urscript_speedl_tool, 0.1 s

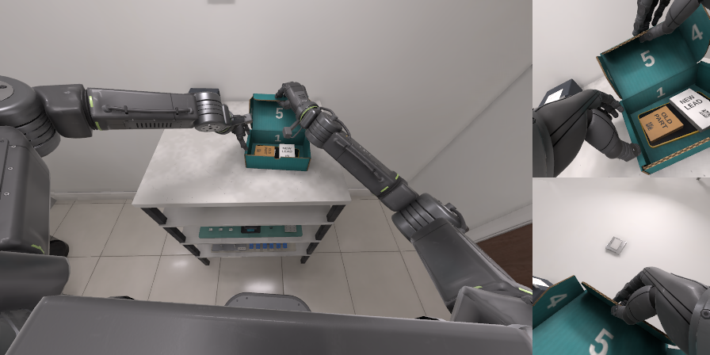R 39 338 550, -44 56 70, -15 -82 56, 1, tips 12 31 104, 17 43 106, 2 44 105, -12 43 104, -24 40 92. L -65 428 460, 30 95 -2, 1 -2 -100, 57, tips 14 -5 104, 19 -75 105, 3 -74 105, -11 -75 102, -23 -77 91. Base. Camera 1354, 0 81 59, 100 0 0

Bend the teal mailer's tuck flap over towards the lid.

speedl(in_tool([-0.003, -0.005, 0.006, -0.03, 0.01, 0.01]), a=5) # right
rq_move(253) # right
set_thumb([0.000, 0.000, 0.000]) # right
set_index([0.000, 0.000, 0.000]) # right
set_middle([0.003, -0.011, -0.008]) # right
set_ring([0.004, -0.014, -0.008]) # right
set_little([0.000, 0.000, 0.000]) # right
speedl(in_tool([0.000, 0.000, 0.000, 0.00, 0.00, 0.00]), a=5) # left
rq_move(80) # left
set_thumb([0.000, 0.000, 0.000]) # left
set_index([0.000, 0.000, 0.000]) # left
set_middle([0.000, 0.000, 0.000]) # left
set_ring([0.000, 0.000, 0.000]) # left
set_little([0.000, 0.000, 0.000]) # left
set_base([0.000, 0.000, 0.00])
